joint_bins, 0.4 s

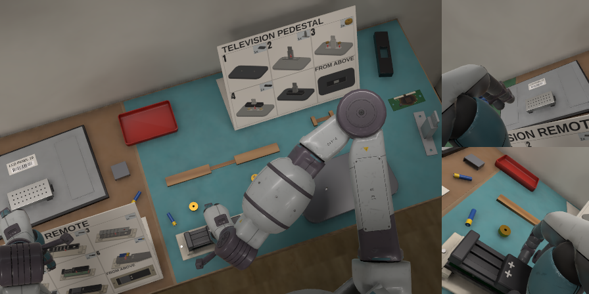R joints 151 35 -113 141 65 -91 126, 557 -67 40, -1 -1 -100, 94 -34 -1, 26, tips 24 27 133, 25 89 135, 9 56 78. L joints 112 46 -27 106 60 -115 33, 740 330 336, 0 0 -100, -100 0 0, 119, tips 21 14 152, 30 -130 154, 6 -130 154. Torso joints 256. Base. Camera 156 164 1757, 32 -21 -92, -61 -79 -3

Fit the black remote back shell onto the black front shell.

124 126 125 128 122 126 131 23 128 128 128 128 128 128 128 128 128 128 128 128 128 128 128 128 255 128 128 128 128 128 128 128 128 128 128 128 128 128
